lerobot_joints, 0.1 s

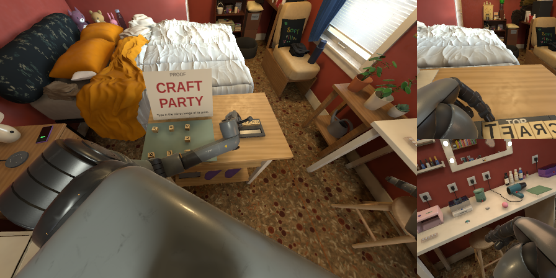R joints 4 137 -17 144 -130 65 10, 420 -410 1080, 76 -4 -65, -10 -99 -6, 96, tips 17 -13 122, 29 106 123, 6 107 125, -18 107 121. L joints 13 16 -36 87 -22 -54 108, 635 105 839, 43 -41 -80, -72 -70 -3, 12, tips 16 -27 123, 25 -65 124, 6 -45 64, -14 -43 56. Torso joints 708. Base. Head 27 58. Camera 112 32 1449, 48 25 -84, 46 -89 0
{"right_j1.pos": 4.3, "right_j2.pos": 137.4, "right_j3.pos": -17.0, "right_j4.pos": 143.8, "right_j5.pos": -129.9, "right_j6.pos": 64.7, "right_j7.pos": 10.3, "right_grip.pos": 100, "right_thumb_x.pos": 16.8, "right_thumb_y.pos": -12.7, "right_thumb_z.pos": 121.9, "right_index_x.pos": 29.1, "right_index_y.pos": 106.0, "right_index_z.pos": 123.5, "right_middle_x.pos": 5.6, "right_middle_y.pos": 107.0, "right_middle_z.pos": 124.6, "right_ring_x.pos": -18.0, "right_ring_y.pos": 106.8, "right_ring_z.pos": 121.1, "left_j1.pos": 12.6, "left_j2.pos": 15.8, "left_j3.pos": -35.8, "left_j4.pos": 87.3, "left_j5.pos": -22.1, "left_j6.pos": -54.3, "left_j7.pos": 108.1, "left_grip.pos": 12, "left_thumb_x.pos": 16.3, "left_thumb_y.pos": -26.5, "left_thumb_z.pos": 123.3, "left_index_x.pos": 25.2, "left_index_y.pos": -64.9, "left_index_z.pos": 124.2, "left_middle_x.pos": 5.6, "left_middle_y.pos": -44.8, "left_middle_z.pos": 63.5, "left_ring_x.pos": -13.6, "left_ring_y.pos": -43.1, "left_ring_z.pos": 56.2, "t1.pos": 708.2, "forward.pos": 0.0, "left.pos": 0.0, "turn_left.pos": 0.0, "pan.pos": 27.5, "tilt.pos": 57.5}

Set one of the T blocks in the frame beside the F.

{"right_j1.pos": 4.3, "right_j2.pos": 137.3, "right_j3.pos": -17.0, "right_j4.pos": 143.7, "right_j5.pos": -129.9, "right_j6.pos": 64.7, "right_j7.pos": 10.3, "right_grip.pos": 100, "right_thumb_x.pos": 16.8, "right_thumb_y.pos": -12.7, "right_thumb_z.pos": 121.9, "right_index_x.pos": 29.1, "right_index_y.pos": 105.9, "right_index_z.pos": 123.5, "right_middle_x.pos": 5.6, "right_middle_y.pos": 107.0, "right_middle_z.pos": 124.6, "right_ring_x.pos": -18.0, "right_ring_y.pos": 106.8, "right_ring_z.pos": 121.1, "left_j1.pos": 12.6, "left_j2.pos": 15.6, "left_j3.pos": -35.7, "left_j4.pos": 87.4, "left_j5.pos": -21.0, "left_j6.pos": -54.8, "left_j7.pos": 107.5, "left_grip.pos": 0, "left_thumb_x.pos": 18.8, "left_thumb_y.pos": -37.4, "left_thumb_z.pos": 121.0, "left_index_x.pos": 24.2, "left_index_y.pos": -55.6, "left_index_z.pos": 121.7, "left_middle_x.pos": 5.6, "left_middle_y.pos": -44.9, "left_middle_z.pos": 63.6, "left_ring_x.pos": -13.5, "left_ring_y.pos": -43.2, "left_ring_z.pos": 56.2, "t1.pos": 708.2, "forward.pos": 0.0, "left.pos": 0.0, "turn_left.pos": 0.0, "pan.pos": 27.5, "tilt.pos": 57.5}
